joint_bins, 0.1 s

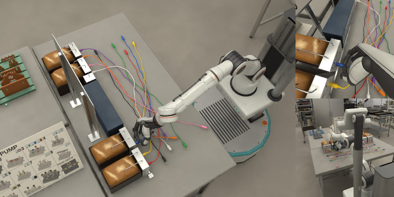R joints -7 39 65 -39 70 103, 846 50 43, 46 36 -81, -6 -90 -44, 0, tips 25 55 155, 30 77 157, 9 64 89, -15 61 80, -31 59 73. Torso joints 351. Base. Camera 1184 589 1583, -29 -42 -86, -86 51 4

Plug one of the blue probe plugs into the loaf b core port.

128 128 128 128 128 128 0 127 123 130 127 132 130 128 127 131 128 128 130 128 127 130 128 128 128 128
